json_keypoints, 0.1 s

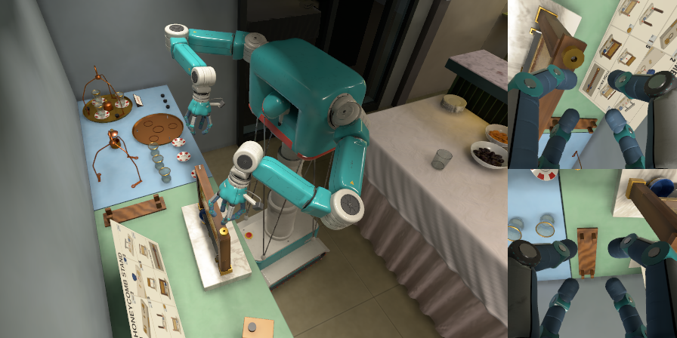R 385 -146 344, 23 7 -97, 77 59 23, 40, tips 0 -26 123, 27 0 123, 0 27 123, -27 0 123. L 510 279 367, 38 1 -93, 44 88 19, 40, tips 0 27 123, 27 0 123, 0 -26 123, -26 0 123. Base. Camera 784 795 1160, -41 -57 -71, -83 55 4
{"right": {"points": [357.3, -155.1, 460.9, 362.1, -164.1, 337.6, 408.3, -128.6, 351.4], "thumb": [0.0, -26.4, 123.0], "index": [27.0, 0.0, 123.3], "middle": [0.0, 26.9, 123.2], "ring": [-27.1, 0.0, 122.7]}, "left": {"points": [464.6, 278.2, 478.2, 523.2, 305.4, 372.8, 496.7, 253.0, 361.5], "thumb": [0.0, 26.7, 123.1], "index": [26.5, 0.0, 122.9], "middle": [0.0, -26.5, 123.0], "ring": [-26.4, 0.0, 122.8]}, "base": [0.0, 0.0, 0.000]}

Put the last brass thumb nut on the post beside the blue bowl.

{"right": {"points": [357.1, -155.2, 460.8, 362.0, -164.1, 337.6, 408.2, -128.7, 351.4], "thumb": [0.0, -26.7, 122.3], "index": [27.1, 0.0, 122.7], "middle": [0.0, 27.4, 122.7], "ring": [-27.0, 0.0, 122.8]}, "left": {"points": [464.5, 278.1, 478.3, 523.2, 305.4, 372.9, 496.7, 252.8, 361.6], "thumb": [0.0, 26.9, 123.2], "index": [26.9, 0.0, 122.7], "middle": [0.0, -26.5, 122.9], "ring": [-26.7, 0.0, 122.9]}, "base": [4.1, -0.3, 0.012]}
